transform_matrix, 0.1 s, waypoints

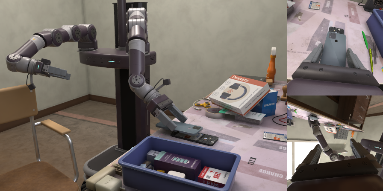R 512 102 180, -53 80 -26, -73 -59 -35, 94. L 468 630 44, 4 82 -57, 100 -4 1, 76. Camera 1339 1031 423, -81 -51 -28, -53 85 -1
right matrix: 0.434 -0.726 -0.534 0.512 -0.003 -0.594 0.805 0.102 -0.901 -0.348 -0.260 0.180; gripper: 0.094
left matrix: 0.018 0.999 0.035 0.468 0.572 -0.039 0.819 0.630 0.820 0.005 -0.573 0.044; gripper: 0.076

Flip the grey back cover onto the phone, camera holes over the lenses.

right matrix: 0.439 -0.724 -0.532 0.511 0.002 -0.592 0.806 0.101 -0.899 -0.355 -0.258 0.180
left matrix: 0.016 0.999 0.032 0.467 0.578 -0.036 0.815 0.629 0.816 0.005 -0.578 0.044; gripper: 0.072
